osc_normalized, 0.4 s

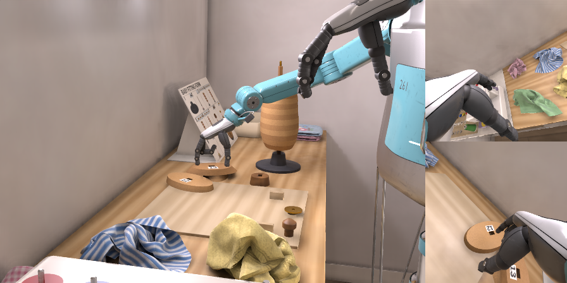R 486 -485 864, 3 10 -99, 98 -17 1, 50, tips 15 2 125, 15 92 126, 6 44 74. L 412 320 1202, 0 0 -100, -100 0 0, 96, tips 15 12 123, 21 -106 124, 4 -106 125. Base. Camera 685 983 1289, -13 -96 -24, -99 13 2

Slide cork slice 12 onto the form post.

[0.034, -0.040, 0.050, -0.071, -0.007, 0.097, -0.33, 0.000, -0.069, -0.006, -0.002, 0.058, -0.005, 0.000, 0.000, 0.000, 0.000, 0.000, 0.000, 0.000, 0.000, 0.000, -1.00, 0.000, 0.000, 0.000, 0.000, 0.000, 0.000, 0.000, 0.000, 0.000, 0.000, 0.000, 0.000]
